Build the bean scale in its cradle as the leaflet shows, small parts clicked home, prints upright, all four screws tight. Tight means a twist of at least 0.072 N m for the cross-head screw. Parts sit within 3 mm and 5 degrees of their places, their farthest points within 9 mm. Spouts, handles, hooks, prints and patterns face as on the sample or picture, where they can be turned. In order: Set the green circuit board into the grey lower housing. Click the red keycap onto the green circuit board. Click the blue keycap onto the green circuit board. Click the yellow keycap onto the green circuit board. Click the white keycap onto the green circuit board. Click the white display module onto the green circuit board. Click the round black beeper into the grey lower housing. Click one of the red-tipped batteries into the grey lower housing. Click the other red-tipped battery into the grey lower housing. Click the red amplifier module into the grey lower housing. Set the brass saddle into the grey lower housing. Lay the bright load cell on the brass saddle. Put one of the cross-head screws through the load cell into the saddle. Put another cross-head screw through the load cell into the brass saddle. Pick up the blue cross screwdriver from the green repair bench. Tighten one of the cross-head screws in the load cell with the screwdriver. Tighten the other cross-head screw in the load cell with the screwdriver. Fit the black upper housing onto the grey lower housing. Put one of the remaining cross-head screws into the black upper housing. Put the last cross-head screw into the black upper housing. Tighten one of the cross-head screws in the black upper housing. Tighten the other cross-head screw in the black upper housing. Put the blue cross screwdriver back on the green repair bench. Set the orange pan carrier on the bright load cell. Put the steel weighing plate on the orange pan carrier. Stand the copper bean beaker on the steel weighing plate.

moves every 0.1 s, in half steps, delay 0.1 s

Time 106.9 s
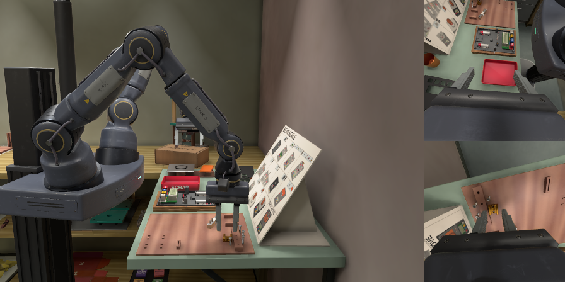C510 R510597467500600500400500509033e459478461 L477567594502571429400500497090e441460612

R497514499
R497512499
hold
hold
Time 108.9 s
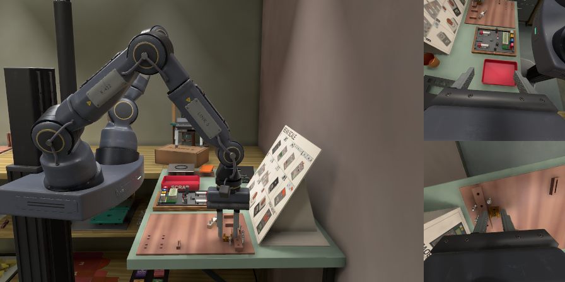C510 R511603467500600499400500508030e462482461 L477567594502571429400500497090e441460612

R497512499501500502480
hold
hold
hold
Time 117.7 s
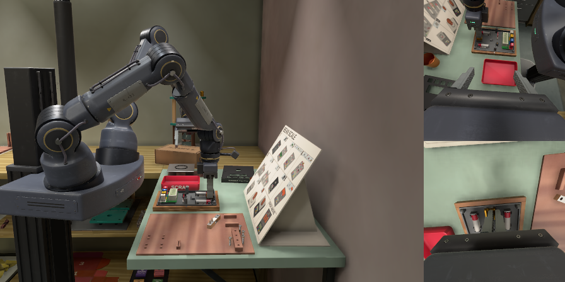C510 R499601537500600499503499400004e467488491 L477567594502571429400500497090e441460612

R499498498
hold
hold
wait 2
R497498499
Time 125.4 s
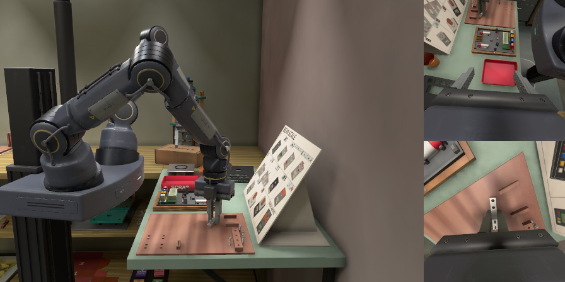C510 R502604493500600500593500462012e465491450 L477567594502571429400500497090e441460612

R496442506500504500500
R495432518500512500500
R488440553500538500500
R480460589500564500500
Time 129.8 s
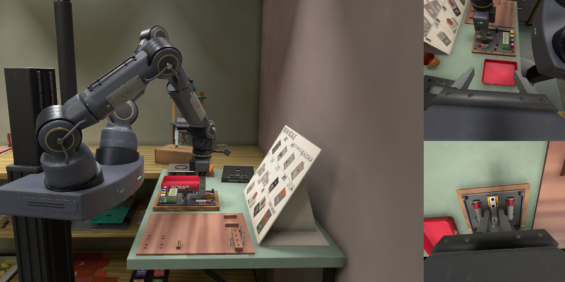C510 R492598539500600499503499400020e464483492 L477568594502571429400500497090e441460612

R533458410e494480420
R540472387
R543484379
R542488377
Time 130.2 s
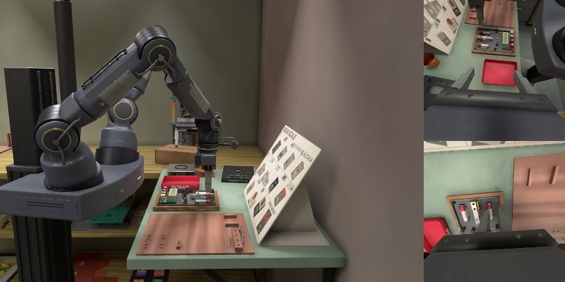C510 R498590523500600500503500400020e462478478 L477567594502571429400500497090e441460612

R544492374
R543496379
R545502378
R545506378
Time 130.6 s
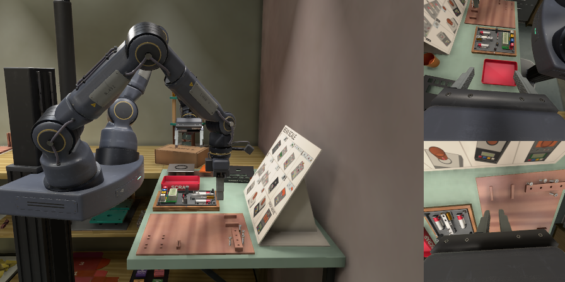C510 R506588501500600500503500400020e460479462 L477567594502571429400500497090e441460612

R542514375
R540518382e502536440
R536520393500502500500
R530522417
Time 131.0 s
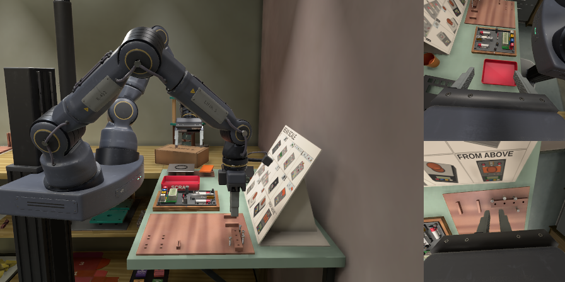C510 R517591473500600500503500400020e459484449 L477568594502571429400500497090e441460612

R517524453500500500500
R505524482
R497516499
hold
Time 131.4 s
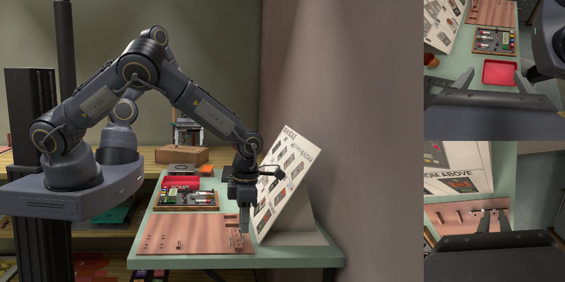C510 R521596461499600500503500400020e461490444 L477567594502571429400500497090e441460612

hold
hold
hold
R500506500
R500516500
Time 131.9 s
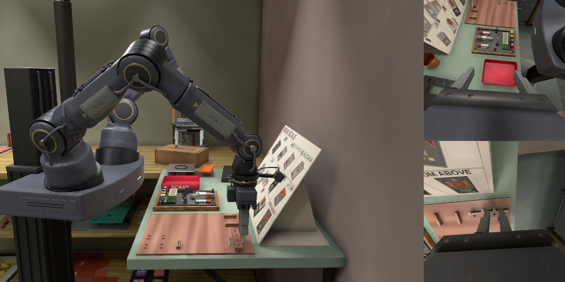C510 R521597461500600500503500400020e461490444 L477567594502571429400500497090e441460612

R497520499
R497516499
hold
hold
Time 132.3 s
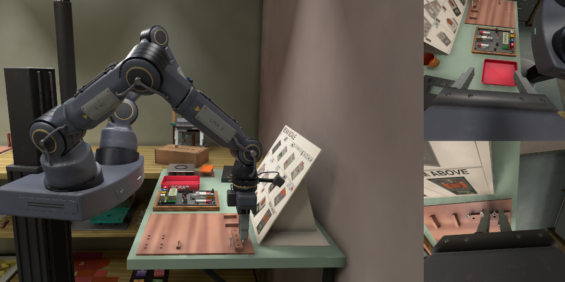C510 R521600461500600500503500400020e462492444 L477567594502571429400500497090e441460612

hold
R497500499500500500481
hold
hold
R500498500
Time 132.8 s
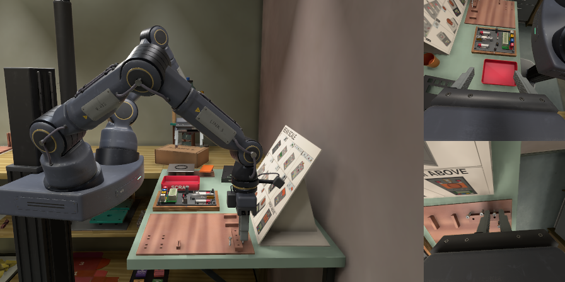C510 R521601461500600500503500400019e462492444 L477567594502571429400500497090e441460612

hold
hold
R497498499
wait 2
R497484499
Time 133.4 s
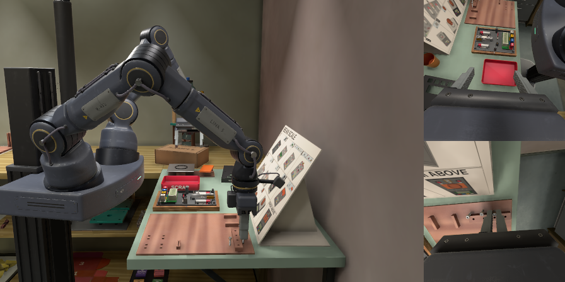C510 R521601461500600500503500400008e462492444 L477567594502571429400500497090e441460612

R498468501
R498446505
R494434516
R485438546
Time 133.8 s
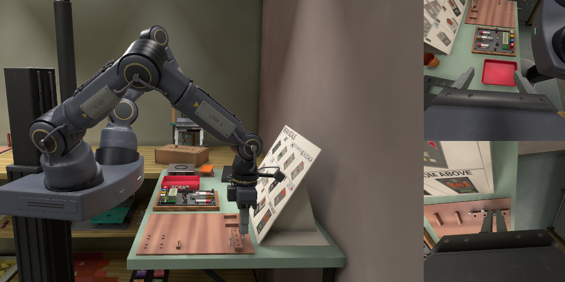C510 R521595462500600500503500400008e461489444 L477567594502571429400500497090e441460612

R475458578
R471472604
R469480614e505480548
R469486618
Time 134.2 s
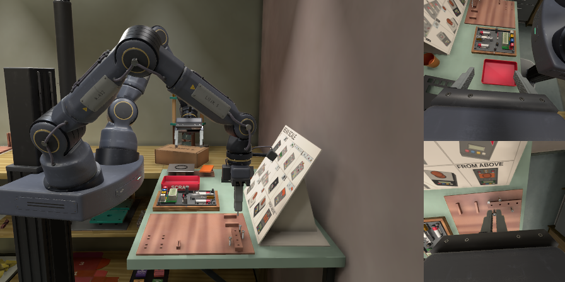C510 R517585476500600500503500400008e458481451 L477567594502571429400500497090e441460612

R468492616
R466496617
R467500615
R467504615
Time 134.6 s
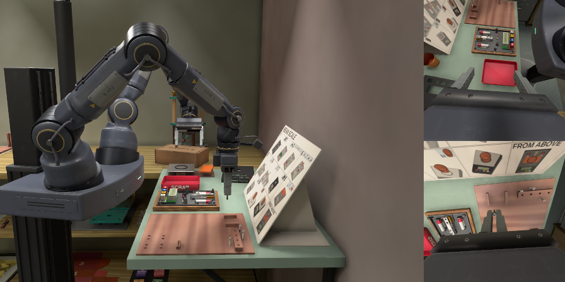C510 R511583500500600499503499400008e460478463 L477568594502571429400500497090e441460612

R466508617
R467512619
R468518612e514520572
R474524590e513524560
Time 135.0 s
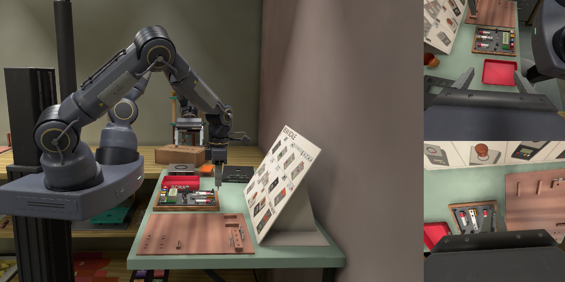C510 R505585522500600499503499400008e462479479 L477568594502571429400500497090e441460612

R480528563e512524547
R489528535
R495524513
R498514501
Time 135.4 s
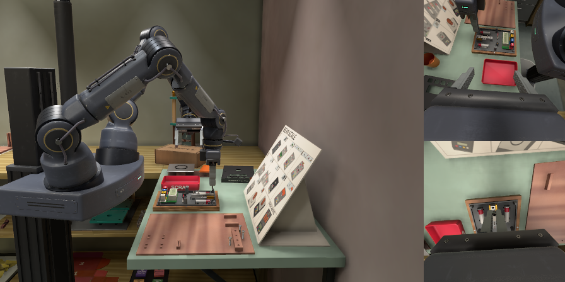C510 R501591539499600499503499400008e465484489 L477567594502571429400500497090e441460612

hold
hold
hold
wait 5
R497500499501500497500
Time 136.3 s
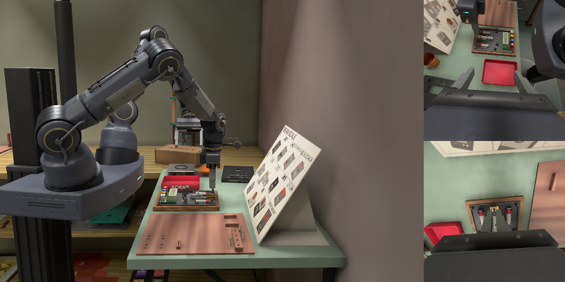C510 R501593540500600500503500400008e466485490 L477568594502571429400500497090e441460612

R497506499500500496500
R497508499
R497510497
R497510499
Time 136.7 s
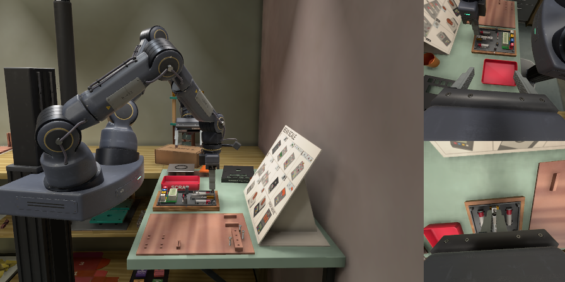C510 R501594540501600500503500400008e465485490 L477568594502571429400500497090e441460612

R497512499
R499510498
R499510498
R497512499
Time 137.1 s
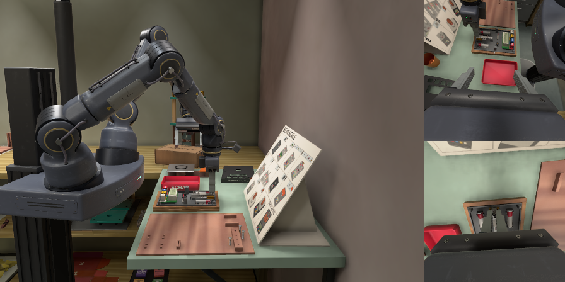C510 R501597540501600500503500400008e466486491 L477568594502571429400500497090e441460612

R497510499
R497506499
hold
R497498499
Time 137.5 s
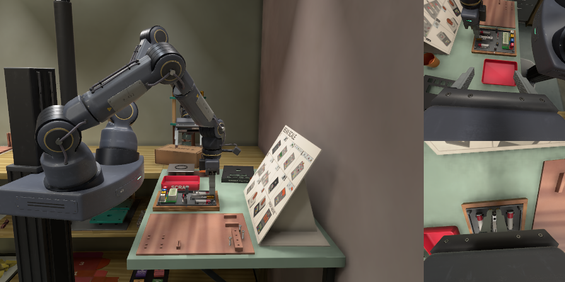C510 R501598540501600500503500400008e467487492 L477568594502571429400500497090e441460612

hold
R497498499499500498510
R497498499499500498506
hold
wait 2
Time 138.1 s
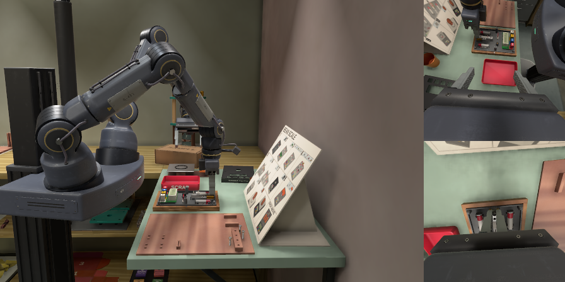C510 R501598540502600499503499400008e466487492 L477568594502571429400500497090e441460612

hold
R499496498
R499484498
R500470491
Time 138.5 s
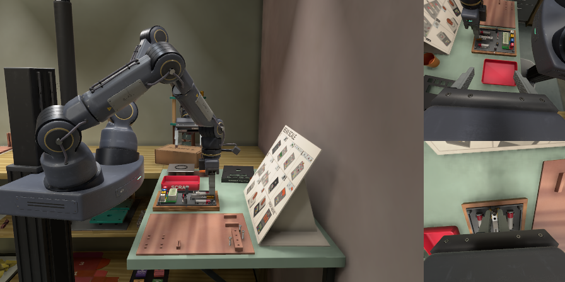C510 R501598540502600499503499400014e466487492 L477568594502571429400500497090e441460612

R504458470
R512456442501500502500
R523464413
R529476391501500502504
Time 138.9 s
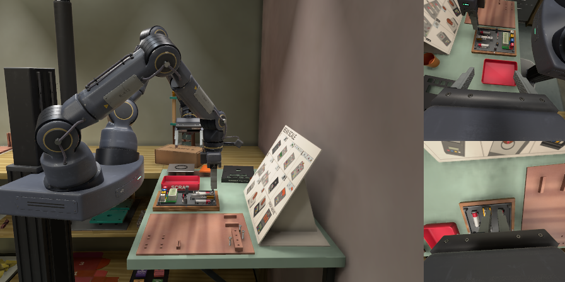C510 R503590532502600500503500400014e464482486 L477568594502571429400500497090e441460612

R531484382
R531488382e494498420
R532492384e493504424
R533498381e493508429
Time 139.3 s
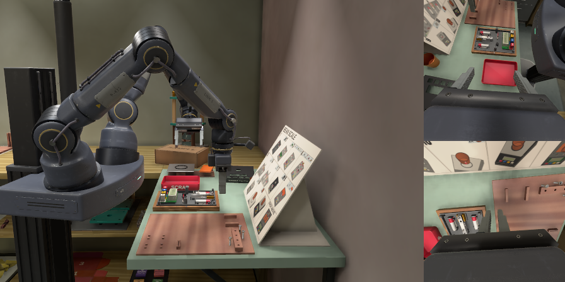C510 R508587512501600500503500400015e462480470 L477567594502571429400500497090e441460612

R530506384e494514437
R530510384
R530514384
R529518391501500502500
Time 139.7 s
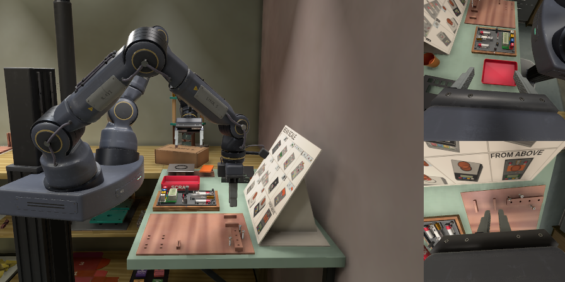C510 R516588485501600500503500400018e461482456 L477567594502571429400500497090e441460612

R523526413
R516530441
R505528472
R500524491
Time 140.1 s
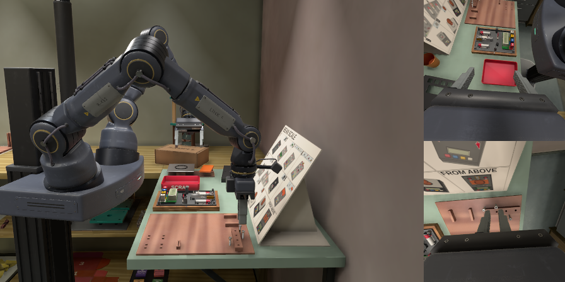C510 R521594469500600501503501400018e461488448 L477567594502571429400500497090e440460612

R498514501
hold
hold
hold
hold
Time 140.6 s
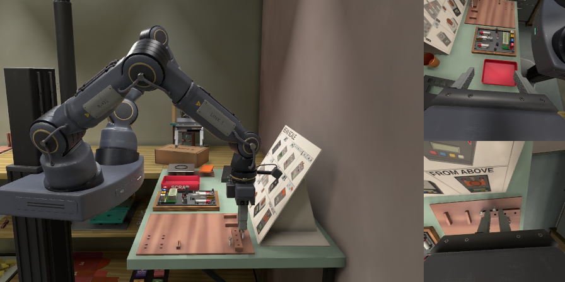C510 R521597469500600500503500400018e462490447 L477567594502571429400500497090e440460612

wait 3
R499508498
R499516498
R497520499
R497514499
R497508499
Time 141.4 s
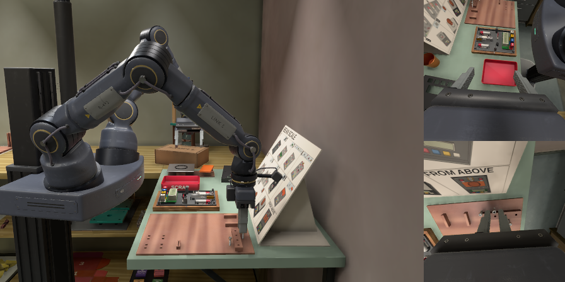C510 R521599468500600500503500400018e463491447 L477567594502571429400500497090e441460612

hold
hold
R499498498500500500482
hold
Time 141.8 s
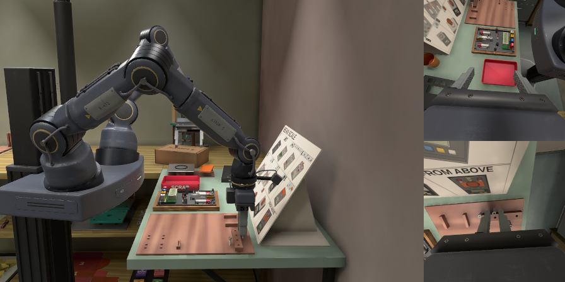C510 R521601468500600500503500400018e464492447 L477567594502571429400500497090e440460612

hold
hold
hold
hold
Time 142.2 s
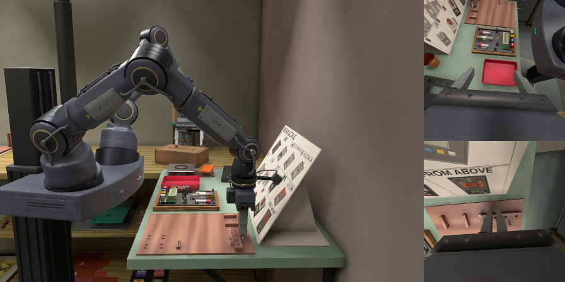C510 R521600468500600500503500400008e464492447 L477567594502571429400500497090e440460612

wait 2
R498482501
R496462502
R496438506
R492426517
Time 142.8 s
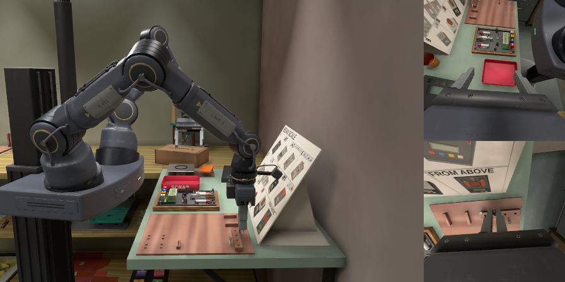C510 R521596469500600500503500400008e463490448 L477567594502571429400500497090e440460612

R482436549e481462517
R468454586e490466533
R458472614e497470549
R454480625e502476560
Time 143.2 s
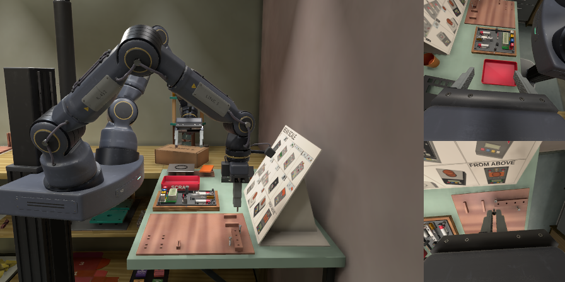C510 R516584481500600500503500400008e458482451 L477567594502571429400500497090e441460612

R453488627500500500500e505482566
R455492627e508488569
R454500625e511496571
R453508623e513502575
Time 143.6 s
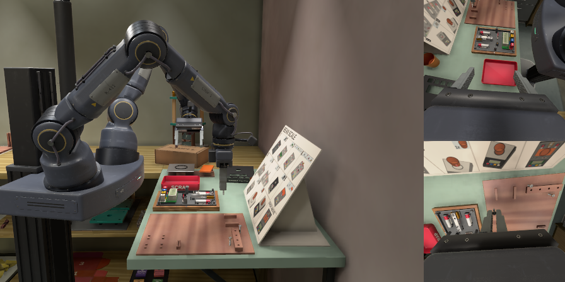C510 R508582507500600500503500400008e459477464 L477567594502571429400500497090e441460612

R453514623e513508580
R455518618e512514582
R463526597e511520571
R473536573e513524560
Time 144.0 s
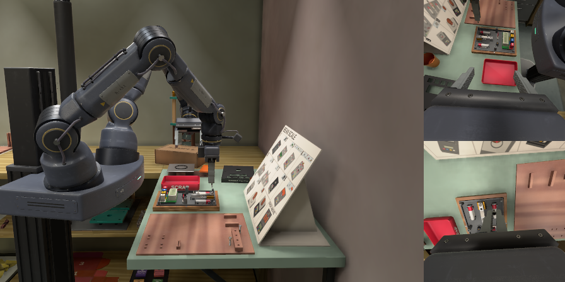C510 R499585533500600500503500400008e461478481 L477568594502571429400500497090e441460612

R487536534e513522536
R494530511e512518517
R497516499
hold
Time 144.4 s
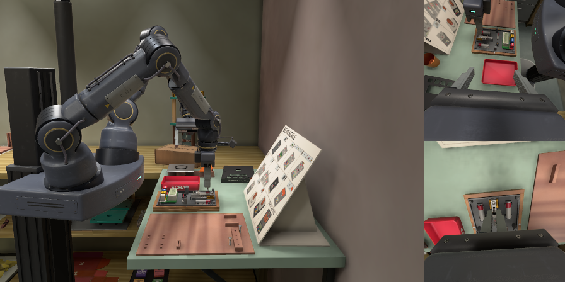C510 R496592540500600500503500400008e464482489 L477568594502571429400500497090e441460612

hold
hold
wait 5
R497502499497500499500
R498504501495500498500
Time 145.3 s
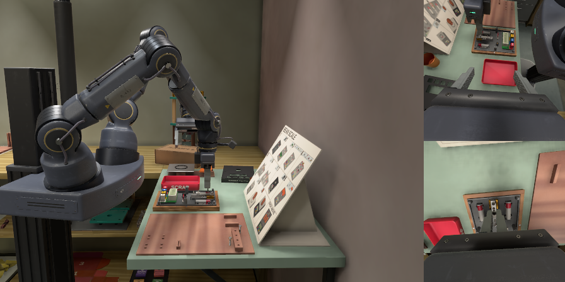C510 R496593539500600500503500400008e464483489 L477568594502571429400500497090e441460612

R498508501493500499500
R499510498
R498512496
R497510499
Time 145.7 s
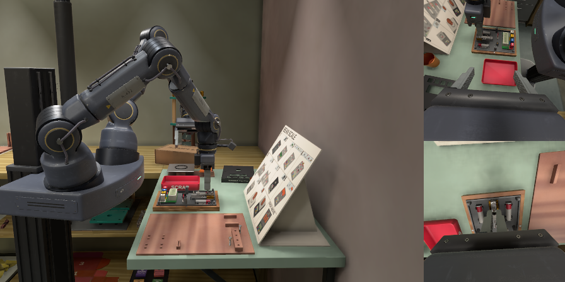C510 R496594540501600496503496400008e464484492 L477568594502571429400500497090e441460612

R497510499
R497510499
R497512499
R497512499
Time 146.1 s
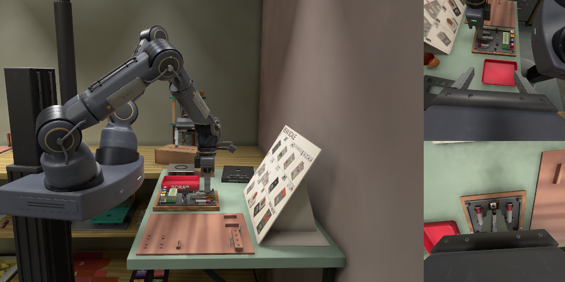C510 R496597540501600496503496400008e465485493 L477568594502571429400500497090e441460612

hold
hold
R499500498502500499510 L513502501504500498500
R499498498502500499506 L531508502508498494500
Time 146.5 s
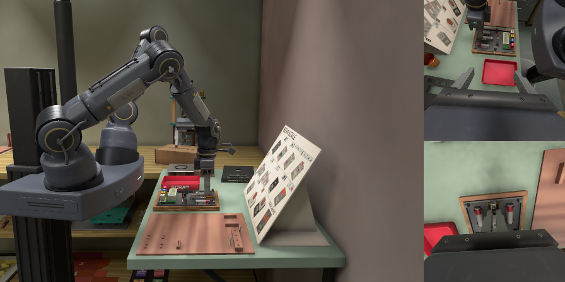C510 R496598540500600496503496400008e465486494 L477568594502571429400500497090e441460612

R499486498 L565518504516498491500
R498470496500498500500 L591524509521498489460
R492456482506486499500 L613530510526498484460
R489452464514472498500 L620532511530496483460
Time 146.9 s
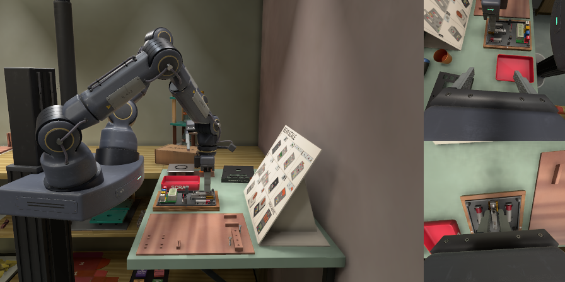C510 R496595539501600497504497400014e465484492 L492572595508578438400507497090e445461611

R484458448520460496500 L625532511529494481500
R482470444524456494540 L623530512529494481460
R482474443524452494540 L626532515531496482462e567530473
R481476441524452494540 L626532515531496482500e570534465
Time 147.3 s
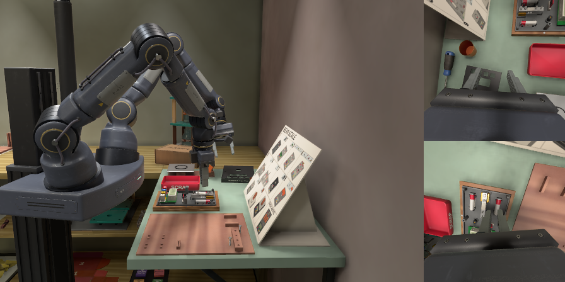C510 R494588531503599510528509404014e461478475 L514578597518586452402518496059e457466609

R481476441523454492540 L624530514530496483500e568540462
R481476441525454491540 L623530516529496481500e568544460
R480474439525454487540 L627530517531496480500e570550455
R483474440524454485533 L619528514530496483500
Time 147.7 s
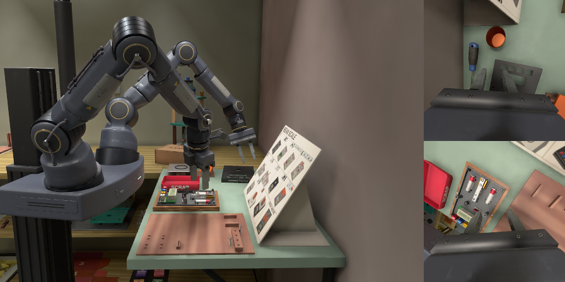C510 R490582517502596529561522424064e455478451 L543585601531591474405532500035e471475601

R481474441523454483500 L601530513526496484500
R481474441525456483500e443544389 L576532510520496487500
R481474441524458479500e438550396 L540530507512498493500
R482474438525458476500e433554401 L514526503
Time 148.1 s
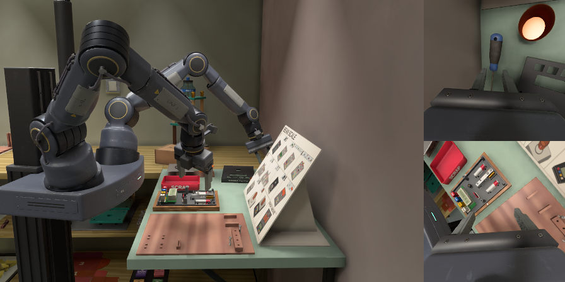C510 R486577505501589546584524452090e444483429 L563592603540591489409540503035e482485593

R482474443525460476500 L499514503
R481474441526460475500
R481474441526460474500 L498500501
R481474441524462474500
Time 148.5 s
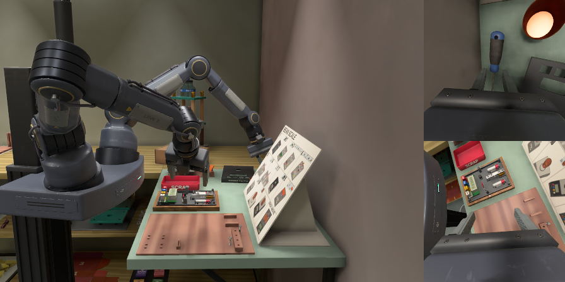C510 R483571493501579561597513482090e430494411 L563595603540591490409541504035e484488593

R485480454519470479500
R488486468513478485500
R494492485508488492500
hold
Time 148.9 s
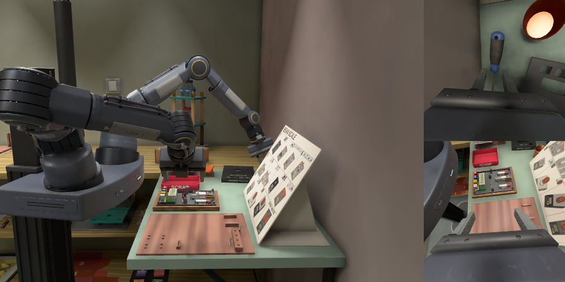C510 R480568484498571570600501502090e418505401 L564595603540591490409541504035e484488593

R498498501
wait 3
R499500503
hold
L499498503
